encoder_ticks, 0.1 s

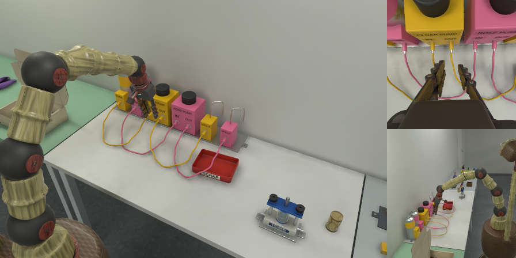R joints -4 13 19 86 0 45 3, 696 48 134, 27 2 -96, 2 -100 -1, 33. Torso joints 49. Base. Camera -202 -669 954, 68 38 -63, 48 -88 0
2002,2194,2267,3031,2049,2564,2083,33,49,0,0,2048

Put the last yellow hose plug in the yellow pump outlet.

2000,2089,2296,3129,2049,2462,2089,33,48,0,0,2048
